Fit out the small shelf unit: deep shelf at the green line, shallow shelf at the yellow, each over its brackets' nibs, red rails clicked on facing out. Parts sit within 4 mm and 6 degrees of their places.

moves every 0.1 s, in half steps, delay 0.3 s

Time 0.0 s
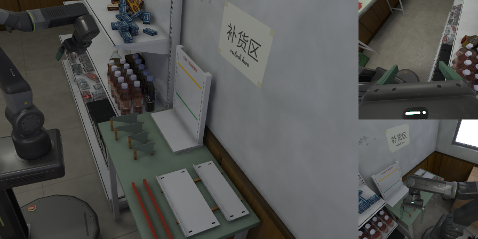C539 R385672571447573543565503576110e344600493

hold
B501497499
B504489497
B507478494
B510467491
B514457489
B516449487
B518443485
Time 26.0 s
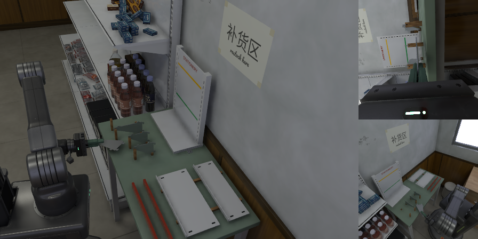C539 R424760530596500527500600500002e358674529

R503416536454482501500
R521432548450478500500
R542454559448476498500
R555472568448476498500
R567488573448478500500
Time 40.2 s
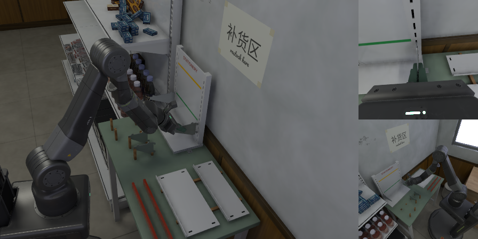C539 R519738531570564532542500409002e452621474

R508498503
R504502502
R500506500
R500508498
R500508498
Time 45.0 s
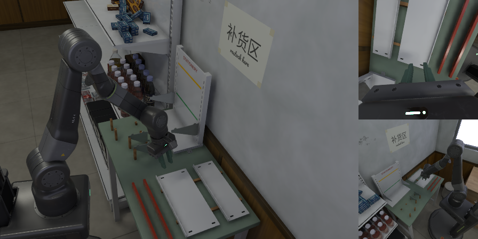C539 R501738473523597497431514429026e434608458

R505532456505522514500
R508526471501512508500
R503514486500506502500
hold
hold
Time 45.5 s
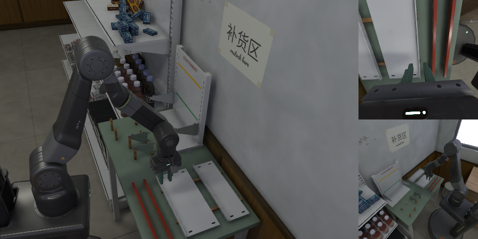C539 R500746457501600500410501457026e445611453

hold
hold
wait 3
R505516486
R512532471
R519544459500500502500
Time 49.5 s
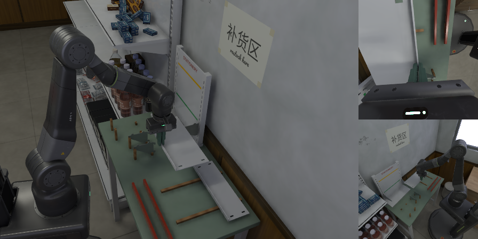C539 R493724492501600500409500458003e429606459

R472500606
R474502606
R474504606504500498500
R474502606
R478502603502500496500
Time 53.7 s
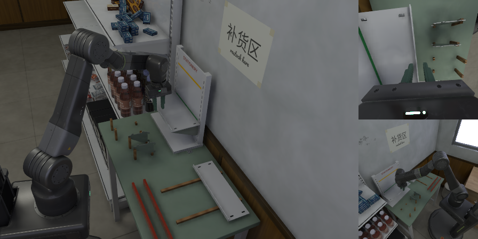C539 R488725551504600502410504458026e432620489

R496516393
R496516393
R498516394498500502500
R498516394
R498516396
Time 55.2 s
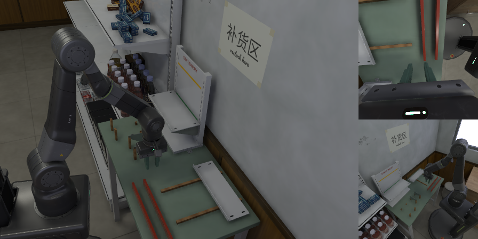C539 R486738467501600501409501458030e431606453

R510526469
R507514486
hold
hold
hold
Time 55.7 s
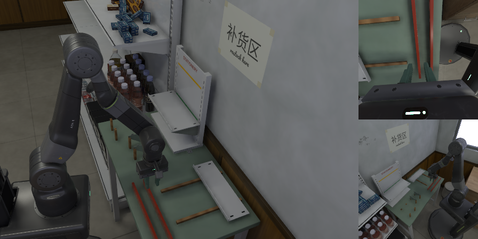C539 R488745451500600501409500458030e439608449

R505516484
R512532469
R519544457
R519548455
R515550463
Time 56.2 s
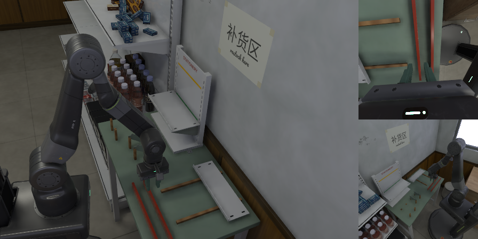C539 R489747449500600500409500458030e441609449

R510546475
R505538486
R500526496
R498514500
hold
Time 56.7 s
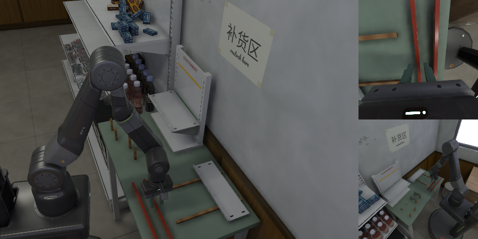C539 R493760440500600500409500458030e457616448

hold
R498498500500500500470
R498498500
hold
hold
hold
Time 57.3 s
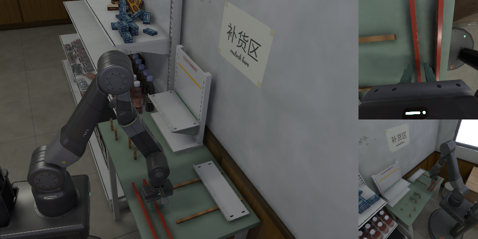C539 R493764439500600500409500458030e460619448

hold
R498494500
R498470500
R498442504
R494424522
R493420544
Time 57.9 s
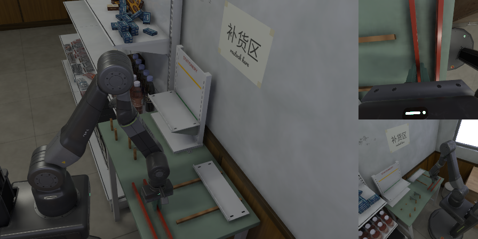C539 R493763439500600500409500458009e460619448

R489436569
R485456589
R485466601
R484468605
R482468605
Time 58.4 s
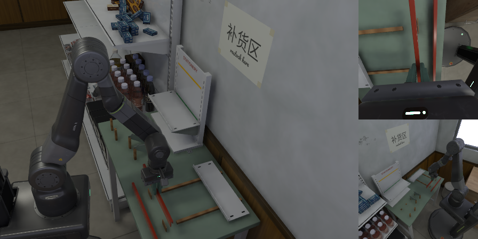C539 R492746448500600500409500458009e442609449

R482470603
R484470603502500498500
R484472605
R484474605
R484478605
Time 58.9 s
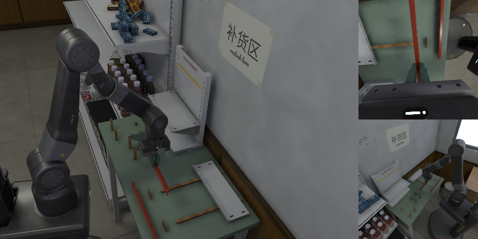C539 R488738475500600500409500458009e432607457

R484480605
R484480605
R484480605
R484482605
R484484605
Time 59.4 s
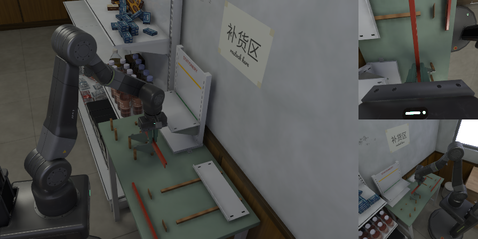C539 R484732500501600500409501458009e428608466

R484486605
R486486603
R491488602
R510494589
R529504570502500498500
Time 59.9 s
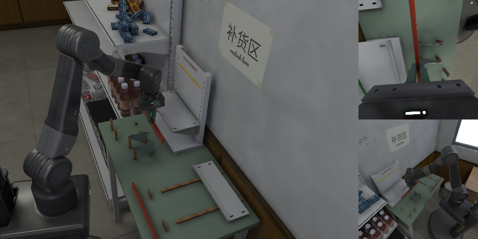C539 R480727532501600500409501458009e427613479

R537508543
R533508520
R520504505
hold
hold
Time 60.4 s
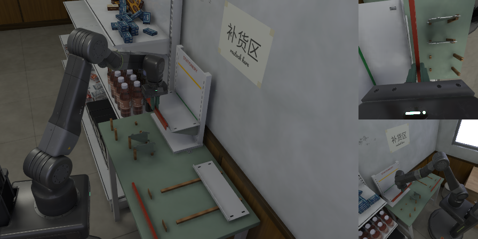C539 R484727553502600500409502458009e431621492

R498496498
R500498498
R504500500
R508500501
R508502501
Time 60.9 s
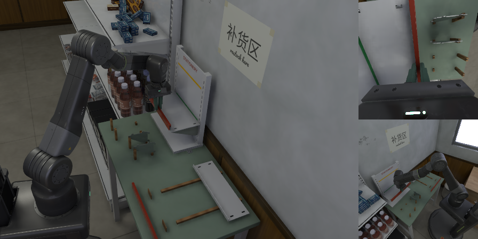C539 R486727555502600501409502458009e433623493

R506504500
R504506500
R502508500
R502510498502500500500
R502510498
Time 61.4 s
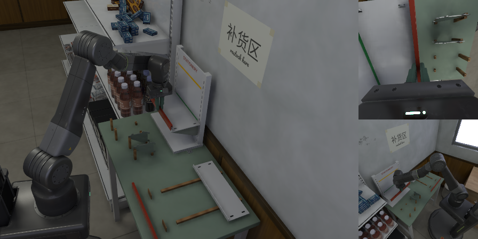C539 R488728555502600500409502458009e434624494

R502510498
R500510498
R500510498
R500510498
R498512498
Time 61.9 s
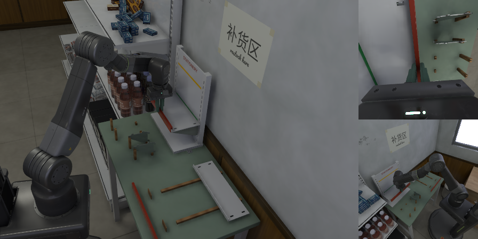C539 R488731555501600501409501458009e435625495

R498516498
hold
hold
hold
R500508498
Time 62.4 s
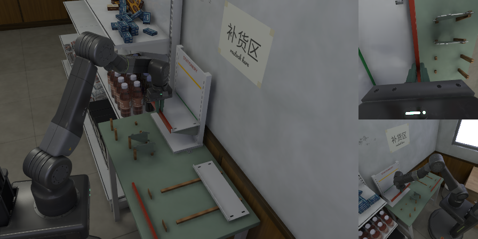C539 R488732555501600501409502458009e435625495

R498502498500500500521
R498500498
hold
hold
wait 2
R498492498
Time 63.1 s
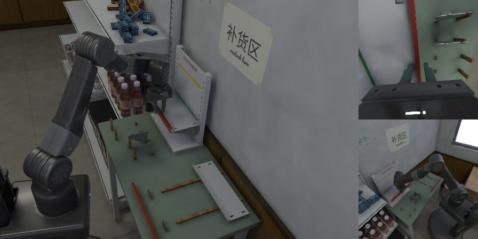C539 R488733555501600501409502458030e435625495

R498468498500498500500
R496446496500496498500
R489454485497484490500
R478478476493470481510
R470500470490458475500
R469510464488452471500
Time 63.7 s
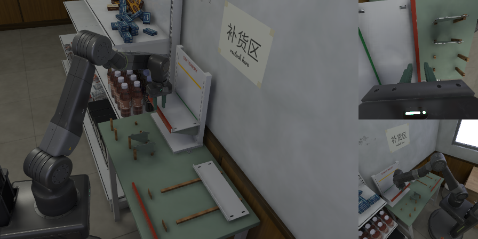C539 R488725555503600501410503456030e433623493

R469514464488452469500
R467514463490452469500
R466516465490450471500
R466516465488450471500
R466514467488450469500
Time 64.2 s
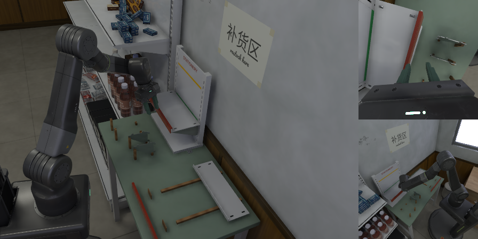C539 R480727547528596497438516423040e423616488

R466512467488450469500
R466514467488452469500
R468514470490452469500
R466514471490450471500
R466514471488450471500
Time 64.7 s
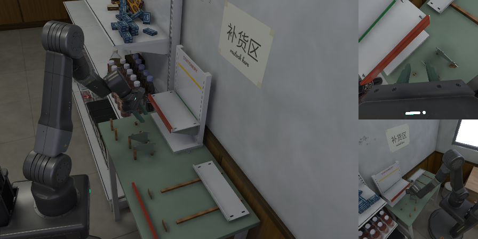C539 R471731538553585506484517403040e415612482

R472518478488454473500
R481524487492460477500
R496532496493468483500
R506532502495478488500
R506522502498488494500
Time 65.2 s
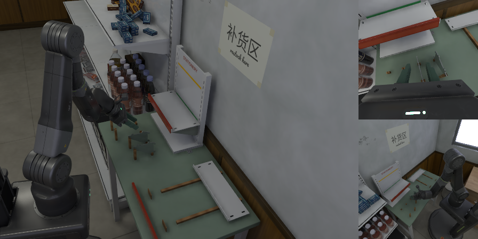C539 R463735531567570524529505404040e415611481

hold
hold
hold
hold
hold
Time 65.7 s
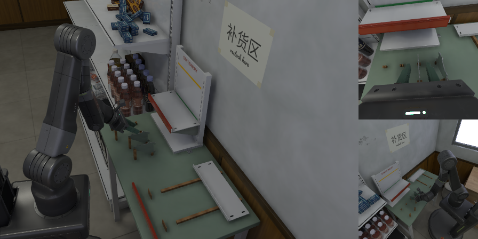C539 R463741531568566532542500409040e422615486

R502498498
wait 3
R508522501
R516546505
R522560508
R522556508
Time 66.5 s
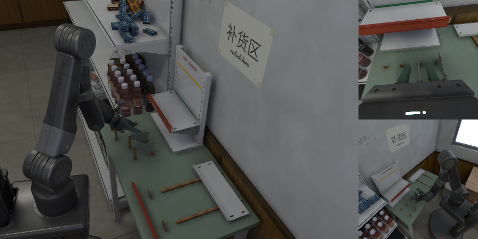C539 R463741531568566532542500409040e422615486

R518544505
R514528505
R506512502
hold
hold
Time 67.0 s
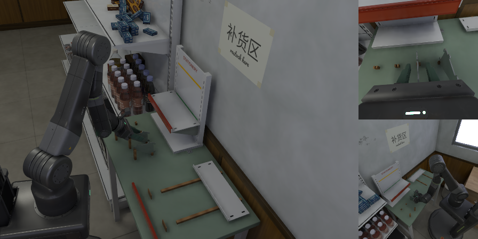C539 R468753533568566531542500409040e433626498

R500498498500500500460
R500500498
hold
hold
hold
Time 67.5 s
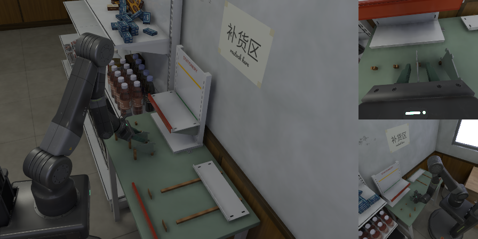C539 R469756534568566532542500409040e434628499

hold
R498494498
R498468498
R500438502
R499418514
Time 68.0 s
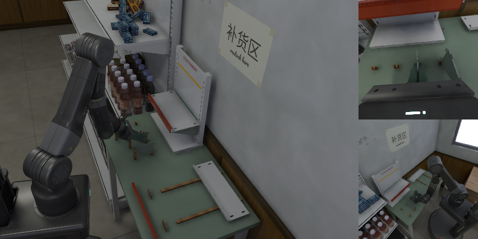C539 R469756534568566532542500409002e434628499

R498412530
R496410548500500498500
R498408558
R499408564
R503410566
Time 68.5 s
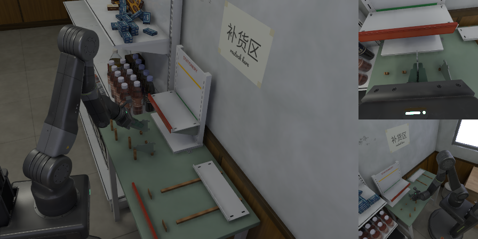C539 R469740537568566531542500409002e425617487

R507414571
R513420573
R520426580
R528434584
R536442587
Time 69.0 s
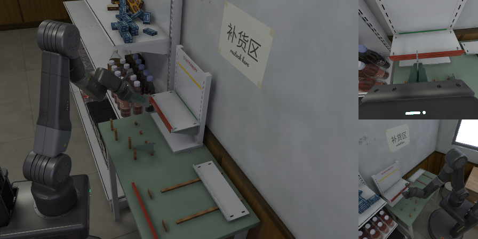C539 R470715557568566532542500409002e413610480

R542448589
R548454590
R552460586
R561472571
R568484555
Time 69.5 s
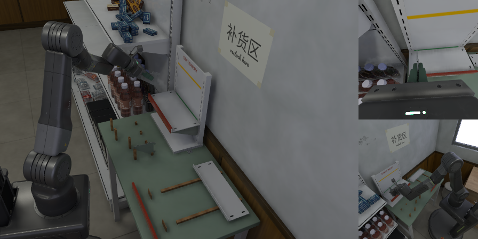C539 R479699581568566531542500409002e412614487

R562494535
R543498519
R522498508
hold
hold
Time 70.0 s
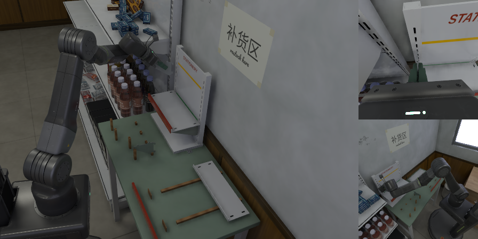C539 R494695597568566531542499409002e419623500

hold
hold
hold
R496496496
hold
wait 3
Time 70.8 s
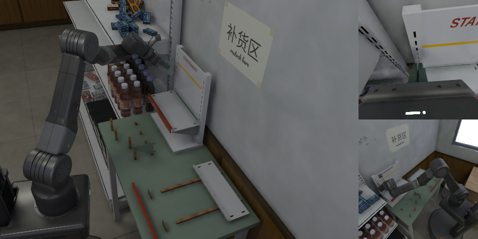C539 R496695597568566531542500409002e421625501

R502498500
R506498500500500502500
R508500501
R510498501
R510498503
R508496503
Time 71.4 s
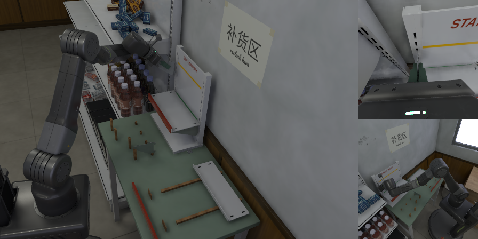C539 R497695598568566531542500409002e421625501

R508498501
R508498501
R504502500
R500506500
R498510498
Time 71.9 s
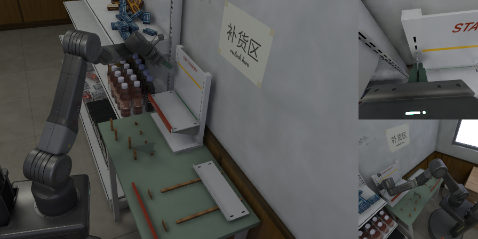C539 R499695599568566531542500409002e422626502

R498510498
R498506496
R498504496
R496502496
R494502494
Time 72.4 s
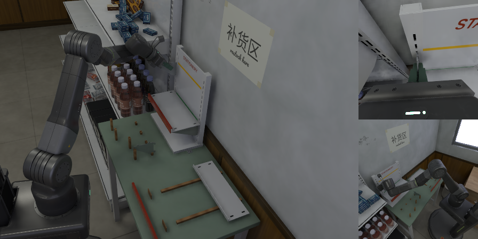C539 R500697599568566532542500409002e423627503

R494500494
R494500494500500502500
hold
hold
R498496498500500500500
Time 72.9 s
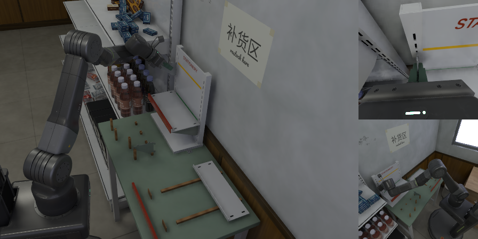C539 R500697599568566532542500409002e423627503

hold
hold
hold
R498498496500500500538
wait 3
R498498498
